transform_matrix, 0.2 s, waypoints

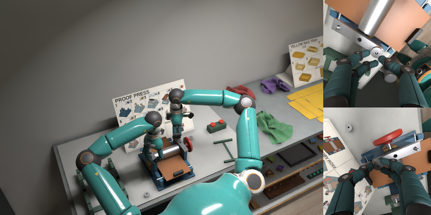R 476 -188 162, 0 -2 -100, -89 46 -1, 13, tips 0 -16 145, 12 15 146, -12 14 146. L 395 -6 161, -1 3 -100, -91 -41 0, 8, tips 0 11 144, 12 -24 149, -12 -4 142. Base. Camera -371 443 1177, 65 -42 -63, -55 -84 0
right matrix: -0.462 -0.887 0.003 0.476 -0.887 0.462 -0.018 -0.188 0.015 -0.011 -1.000 0.162; gripper: 0.013; thumb: 0.000 -0.016 0.145; index: 0.012 0.015 0.146; middle: -0.012 0.014 0.146
left matrix: 0.408 -0.913 -0.012 0.395 -0.912 -0.409 0.034 -0.006 -0.036 -0.003 -0.999 0.161; gripper: 0.008; thumb: 0.000 0.011 0.144; index: 0.012 -0.024 0.149; middle: -0.012 -0.004 0.142
base: 0.000 0.000 0.000

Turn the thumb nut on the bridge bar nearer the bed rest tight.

right matrix: -0.462 -0.887 0.004 0.478 -0.887 0.462 -0.018 -0.189 0.015 -0.012 -1.000 0.160; gripper: 0.000; thumb: 0.000 0.011 0.130; index: 0.012 -0.005 0.137; middle: -0.012 -0.005 0.137
left matrix: 0.408 -0.913 -0.012 0.396 -0.912 -0.409 0.034 -0.009 -0.036 -0.003 -0.999 0.161; gripper: 0.000; thumb: 0.000 0.002 0.139; index: 0.012 -0.002 0.142; middle: -0.012 -0.003 0.143
